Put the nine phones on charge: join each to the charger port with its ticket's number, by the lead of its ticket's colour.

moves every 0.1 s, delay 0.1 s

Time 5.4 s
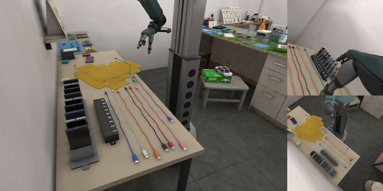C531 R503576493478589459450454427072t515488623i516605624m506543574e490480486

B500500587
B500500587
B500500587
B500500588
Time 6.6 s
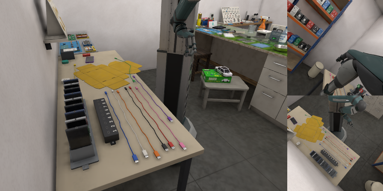C531 R565576479513589456516454413072t515488623i516605624m506543574e561480465

R500500501 B500500579
B500500577
B500500574
R500500500500500500500 B500500571
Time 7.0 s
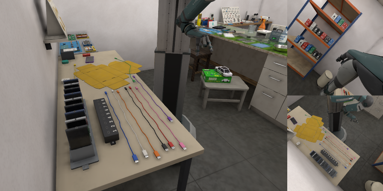C531 R584576485523589460536454419072t515488623i516605624m506543574e583480471

B500500569
B500500566
B500500562
B500500558
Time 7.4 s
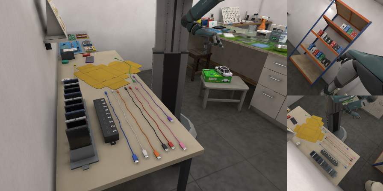C531 R600576495532589466554454429072t515488623i516605624m506543574e605480482

B500500555
B500500551
B500500547
B500500543
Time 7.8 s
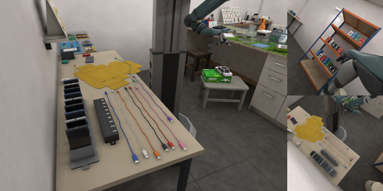C531 R609576502536589471563454438072t515488623i516605624m506543574e615480489

B500500539
B500500535
B500500531
B500500526
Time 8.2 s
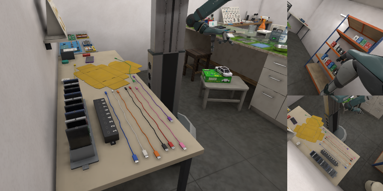C531 R616576509539589475570454445072t515488623i516605624m506543574e623480497

B500500521
B500500516
R499500499 B500500512
B500500507
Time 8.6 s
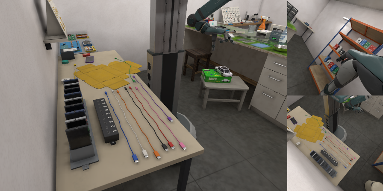C531 R618576513541589478573454449072t515488623i516605624m506543574e627480502

hold
hold
R500500498500500501500t500501500i499499500
R498498485497501508500t500512501i499489501
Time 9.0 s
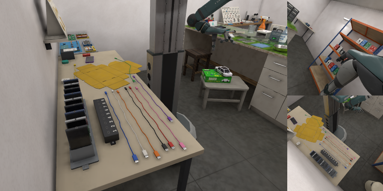C531 R619576514541589478573454450072t515488623i516605624m506543574e628480503

R494495471494502515500t500512501
R489493458493503522500t500514499i500485496
R483492450494502526500t500511493i500487489
R478492448496501528500t500513486i501485483
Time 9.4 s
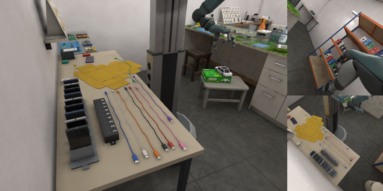C531 R615574499517594469581469451049t515502624i515589623m506543574e622466494

R474493448499500527500t500511485i501489487
R470493450501498526500t501512488i501490493
R466493452503497524500t501513494i501490498
R462493455505496523500i501488499
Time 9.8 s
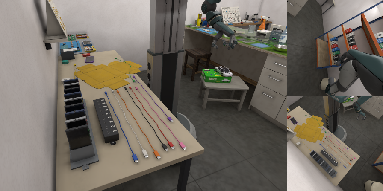C531 R601571475477592467588505454024t516519607i517572608m506543574e599435481

R458494458507495521500t501511499i501492500
R454494462508495519500t501507500i501495500
R451494465510495517500i500497500
R449495468511495515500t501500500i500499500
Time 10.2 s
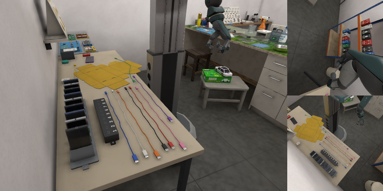C531 R584568460456586473586532461010t517529607i518564608m506543574e585425478

R447495471512494513500t500501498i501491497m500500499
R444495475512494511500t500499500i500499500m500500501
R442495478513494509500t500506497i501493497m500500499
R441495483513494507500t500502501i499503501m500500501
